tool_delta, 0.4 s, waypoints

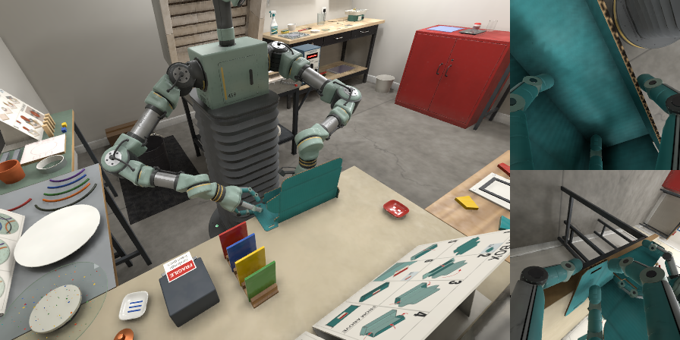R -43 678 624, 76 64 16, 62 -77 13, 40, tips 0 -28 147, 24 14 147, -24 14 147. L 147 674 666, 1 100 -2, -45 3 89, 119, tips 0 68 147, 58 -33 146, -60 -33 146. Base. Camera 1549, -4 63 78, 100 7 0

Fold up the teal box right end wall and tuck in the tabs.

R495501502500500500501t500499500i500500500m500500500 L498502514497500500501t500501500i501498501m502498501 B500501500
